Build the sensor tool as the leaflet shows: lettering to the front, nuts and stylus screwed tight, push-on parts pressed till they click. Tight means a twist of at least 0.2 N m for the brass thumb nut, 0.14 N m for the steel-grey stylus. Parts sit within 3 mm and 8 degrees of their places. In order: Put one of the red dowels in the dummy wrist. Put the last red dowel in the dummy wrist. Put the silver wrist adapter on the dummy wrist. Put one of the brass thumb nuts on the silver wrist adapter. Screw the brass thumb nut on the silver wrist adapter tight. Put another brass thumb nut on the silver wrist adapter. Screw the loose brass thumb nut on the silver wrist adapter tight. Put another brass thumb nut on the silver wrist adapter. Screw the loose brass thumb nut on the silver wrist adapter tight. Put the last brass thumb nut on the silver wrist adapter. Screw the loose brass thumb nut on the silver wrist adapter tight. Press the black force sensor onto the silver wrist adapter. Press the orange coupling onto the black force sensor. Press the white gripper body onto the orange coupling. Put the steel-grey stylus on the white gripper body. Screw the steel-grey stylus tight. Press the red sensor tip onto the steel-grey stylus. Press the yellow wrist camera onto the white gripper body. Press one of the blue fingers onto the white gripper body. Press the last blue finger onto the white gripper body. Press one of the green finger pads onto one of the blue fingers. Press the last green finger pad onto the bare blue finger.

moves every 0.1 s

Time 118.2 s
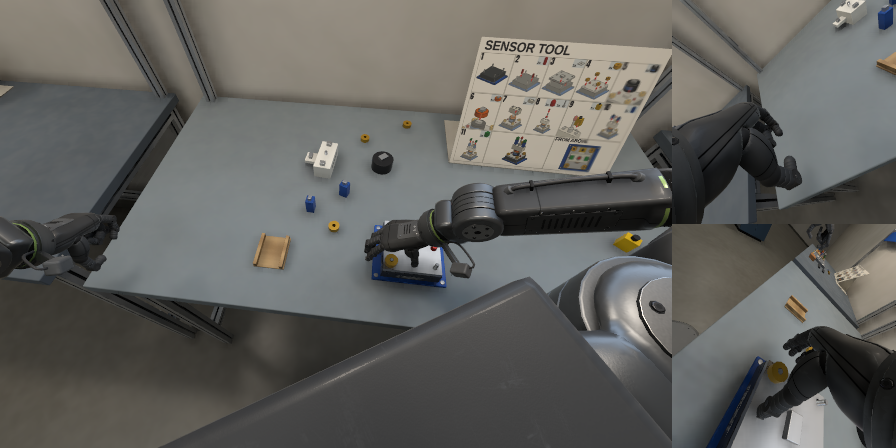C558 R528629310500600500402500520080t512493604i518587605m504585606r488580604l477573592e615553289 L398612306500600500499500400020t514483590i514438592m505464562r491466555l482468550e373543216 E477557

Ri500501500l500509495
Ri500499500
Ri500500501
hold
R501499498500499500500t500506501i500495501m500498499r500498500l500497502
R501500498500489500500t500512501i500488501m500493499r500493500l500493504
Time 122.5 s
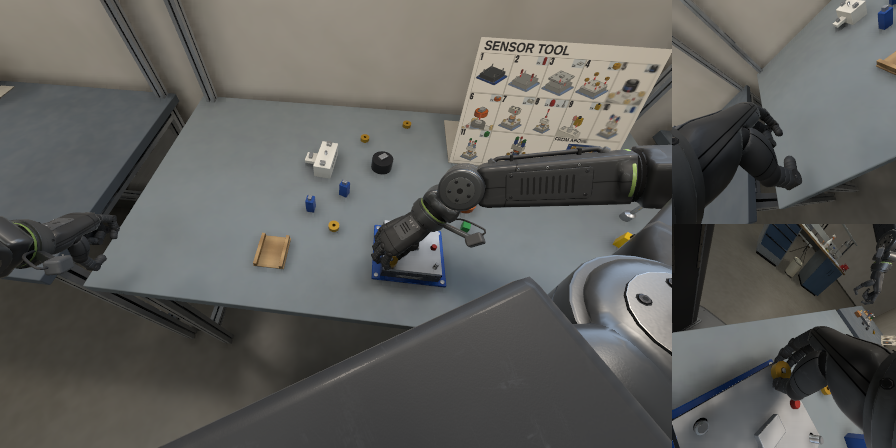C557 R529630310500600500407500464017t509526603i520555606m503558605r490550602l477551592e611553296 L398612306500600500499500400020t514483590i514438592m505464562r492466555l482468550e373543216 E477557

R500499502501502500500
R501499503501508500500t512530485i496477490
R501499503501514500500
R501499502500520500500
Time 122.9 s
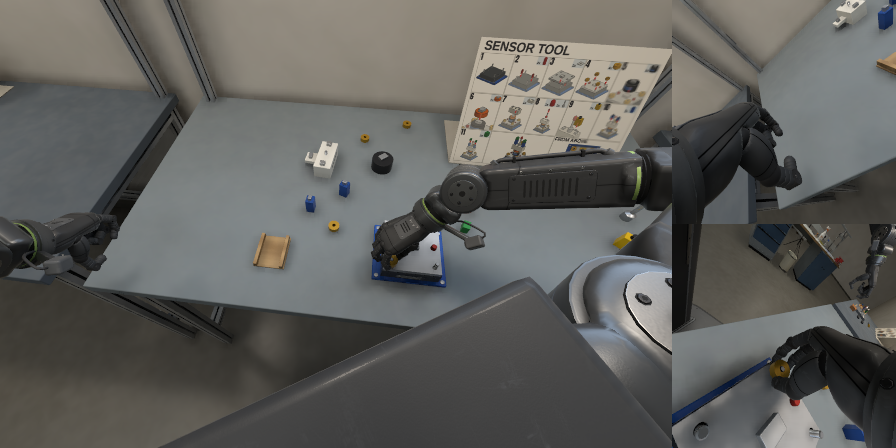C557 R529629310500600500404500472015t511527603i525554605m502556605r490550602l477551592e612553295 L398612306500600500499500400020t514483590i514438592m505464562r492466555l482468550e373543216 E477557

R501499500500521500500t511530485i492476489
R501499499500516500500
R501499500t512530485i491475488
Rt513530485i494476489
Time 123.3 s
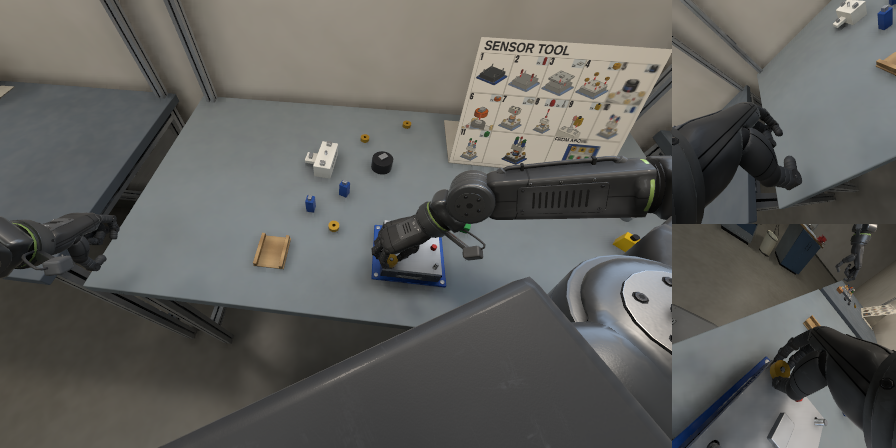C557 R529629310500600500401500487016t510527603i522555606m502556605r490550602l477551592e614553292 L398611306500600500499500400020t514483590i514438592m505464562r491466555l482468550e373543216 E477557

R501499502501502500500
hold
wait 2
Rt511523491i495479492m502490496
R501500501t504508498i498493498m501497499
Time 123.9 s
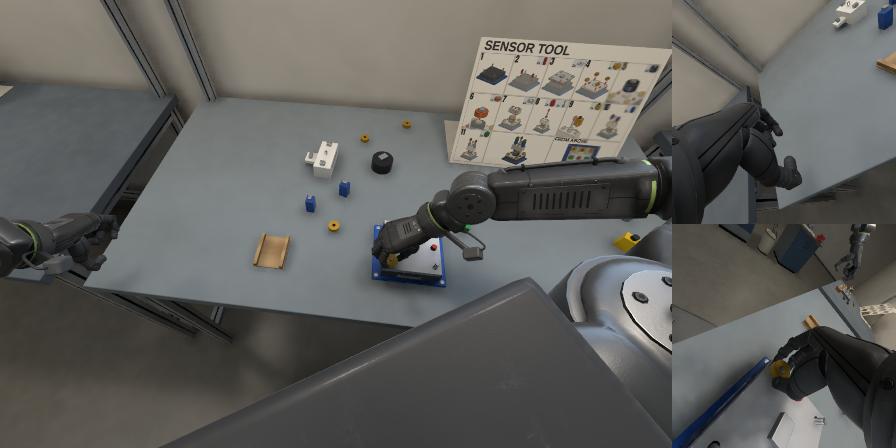C557 R529629310500600500401500488017t510526604i522555606m502556605r490550602l477551592e614553292 L398612306500600500499500400020t514483590i514438592m505464562r492466555l482468550e373543216 E477557

R500500499t500499500i500501500m500501500r500501500l500501500
R498500497t500499500i500501500r500502500l500502500
R498500497500499499500t500499500i500502500m499502500r500503500l500503500
Rt501499500i500502500m500502500r500503500l500503500
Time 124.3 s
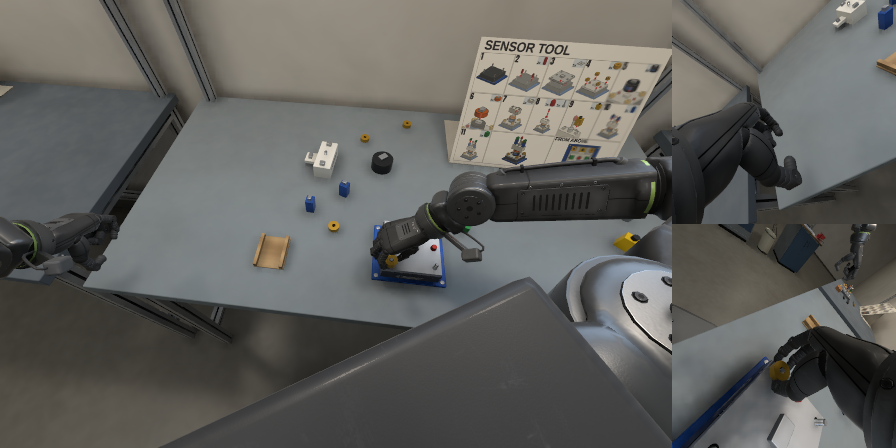C558 R528630309500600500401500488022t509523604i523558606m502558605r490552602l477553592e613553292 L398612306500600500499500400020t514483590i514438592m505464562r491466555l482468550e373543216 E477557

Rt502494500i499505500m500506500r500507500l500507500
Rt503492500i497505500m501506500r500510500l500510500
Rt504492500m501503500l500509500
Rt502496500i497501499m501500500l500506500
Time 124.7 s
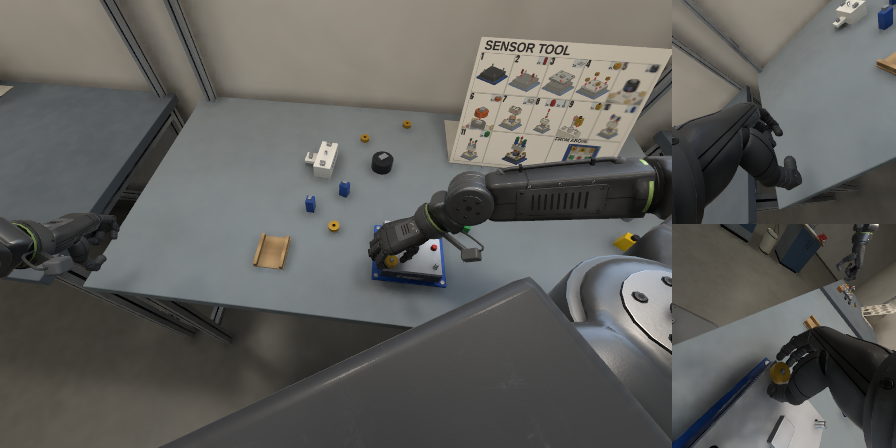C558 R528630309501600500401501487034t512516604i520563606m502563605r490561602l477562592e613553292 L398612306500600500499500400020t514483590i514438592m505464562r491466555l482468550e373543216 E477557

Rt501500500i498500499m501499500
hold
R501499499500497500500i499500500
R501499499500482500500
R500499499500465500500e486499524
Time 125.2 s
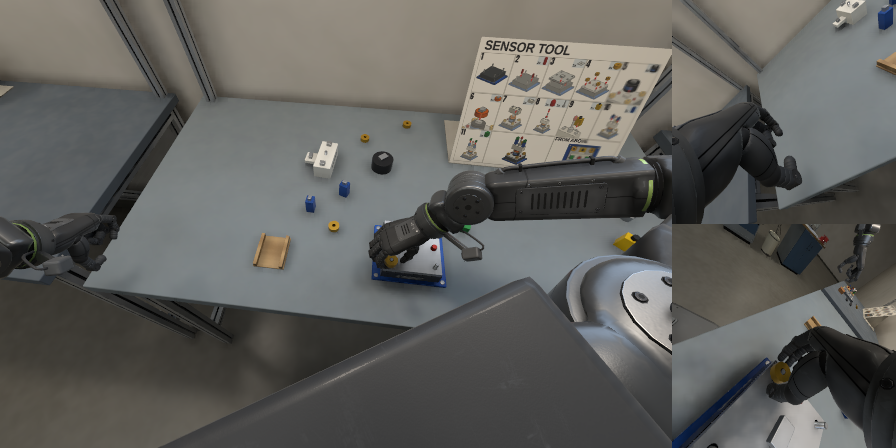C558 R529630309501600500401501483034t513516604i518562605m503562605r490562602l477564592e613553293 L398612306500600500499500400020t514483590i514438592m505464562r491466555l482468550e373543216 E477557

R500499500500455500500
R499499500500454501500
R500499500500467501500
R500499499500481500500
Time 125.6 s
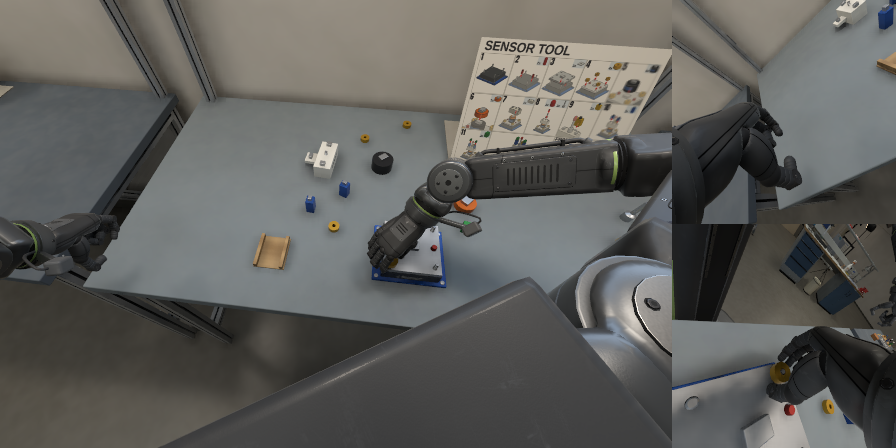C558 R529630309500600500419500441034t513516604i518562605m503562605r490562602l477564592e607553301 L398612306500600500499500400020t514483590i514438592m505464562r491466555l482468550e373543215 E477557

R500499499500492500500
hold
hold
hold
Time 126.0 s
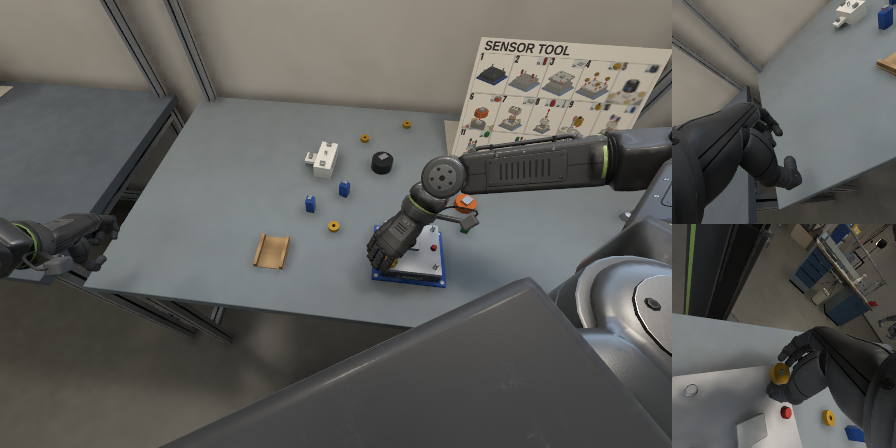C558 R528630309500600500424500436034t513516604i518562605m503562605r490562602l477564592e606553303 L398612306500600500499500400020t514483590i514438592m505464562r491466555l482468550e373543216 E477557

R501500499t500502500i500498500m500497500r500498500l500497500
R501500499500501500500t500504500i500495500m500495500r500496500l500495500
R501500499500500500500m500495500
Rt500504500i500495500m500495500r500496500l500495500
Ri500495500m500495500r500496500l500495500
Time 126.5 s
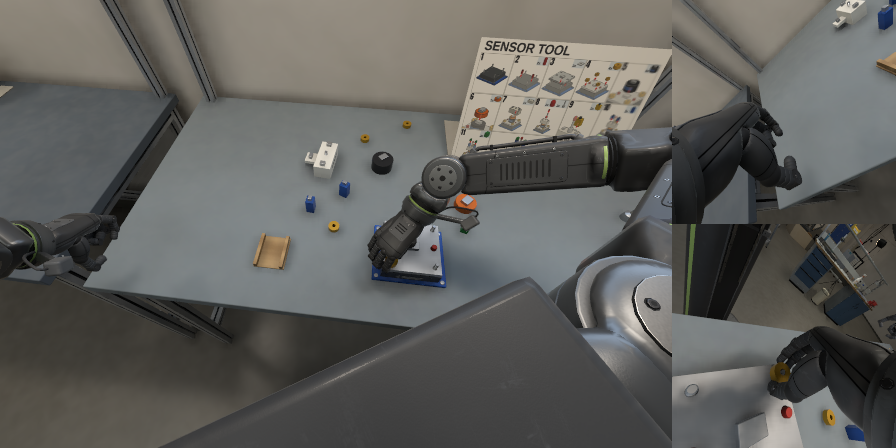C558 R529630309500600500423500436025t513520604i518557605m503557605r490558602l477559592e606553303 L398612306500600500499500400020t514483590i514438592m505464562r492466555l482468550e373543216 E477557

R500499499500502500500t500503500i500495500m500495500r500496500l500495500
R502499500500510500500t500499501i500499500m500499500r500495500l500495500
R503499502500519500500t501512497i499494498m500496498r500495500
R503500502500527500500t502526490i499487495m500493496
